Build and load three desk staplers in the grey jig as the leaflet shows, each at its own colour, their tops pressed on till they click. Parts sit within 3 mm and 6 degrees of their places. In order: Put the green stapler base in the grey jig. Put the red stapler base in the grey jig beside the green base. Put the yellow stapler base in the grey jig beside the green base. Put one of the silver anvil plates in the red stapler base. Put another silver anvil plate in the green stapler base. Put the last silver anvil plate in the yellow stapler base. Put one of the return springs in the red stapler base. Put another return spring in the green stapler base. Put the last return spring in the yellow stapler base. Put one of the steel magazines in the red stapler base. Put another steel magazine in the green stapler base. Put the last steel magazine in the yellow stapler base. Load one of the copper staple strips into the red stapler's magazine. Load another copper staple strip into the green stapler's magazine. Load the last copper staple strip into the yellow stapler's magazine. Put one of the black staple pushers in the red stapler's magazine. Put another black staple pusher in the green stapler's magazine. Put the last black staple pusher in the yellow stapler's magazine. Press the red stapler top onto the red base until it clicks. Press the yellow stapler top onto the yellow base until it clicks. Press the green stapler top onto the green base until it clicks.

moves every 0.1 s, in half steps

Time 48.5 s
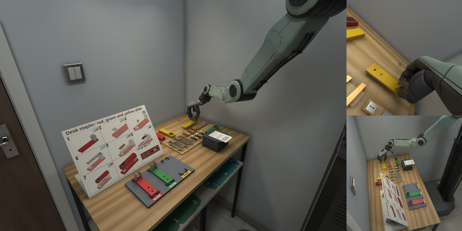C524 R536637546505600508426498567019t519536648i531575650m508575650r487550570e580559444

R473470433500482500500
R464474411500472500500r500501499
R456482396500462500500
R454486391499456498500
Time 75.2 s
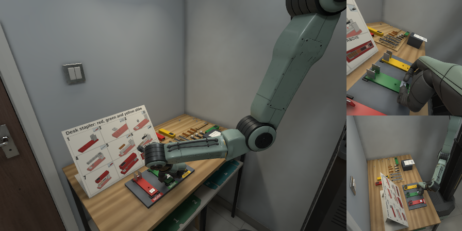C524 R494645402480597516573504568007t523537629i524572631m508554576r487552568e570576380

R499504498498500501500t500510495i501492496r499500499
Rt500507497i501494498
R500500500t500506497i501495498
hold
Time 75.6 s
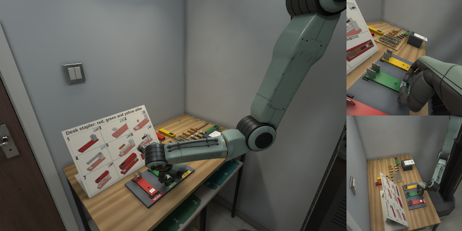C524 R494646402479597516573504568007t522537629i524573631m508554576r486552567e570576380

R502502499502502504500
R502506499504504507500
R503506501
R501504502
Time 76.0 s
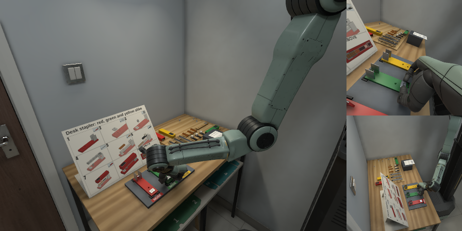C524 R494646402477596518574505567007t522537629i524573631m508554576r486552567e571577380

R500504500501500502500
R499506498
R500506500
R500506500
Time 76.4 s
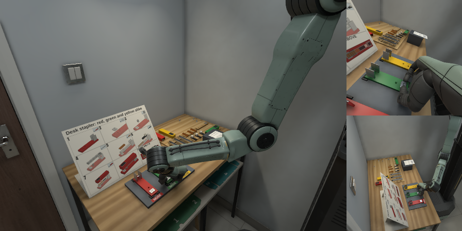C524 R494648402476595518574506567007t522537629i524573631m508554576r486552567e571577380

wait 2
R500500500
hold
Rt500504498i500496498
R500498500t500501499i500499499
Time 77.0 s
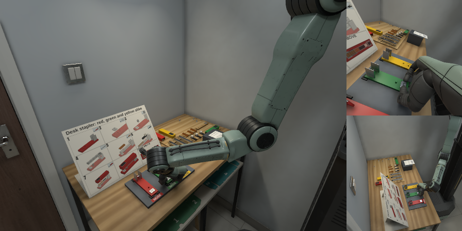C524 R494648402476595518574506567007t522537629i524572631m508554576r486552567e571577380

Rt500499500i500501500
hold
Rt500499500i500501500
Rt500497500i499505500m500499505r500498505
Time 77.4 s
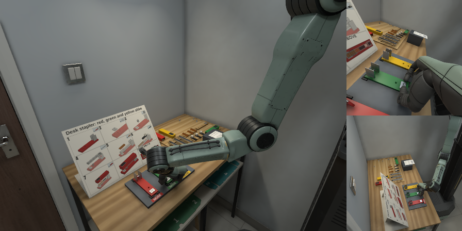C524 R494648402476595518574506567008t522536629i524573631m508554576r486552567e571577380

Rt500498500m500498509r501497507
Rt500499500m500498509r501498509
Rm500500507r500499507
R500496500m500500505r500500505
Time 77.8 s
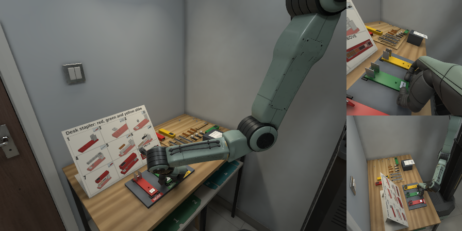C524 R494648402476595518574506567011t522535629i523578631m508552586r487549577e571577380

R500484500
R503470505
R513462529
R527462560
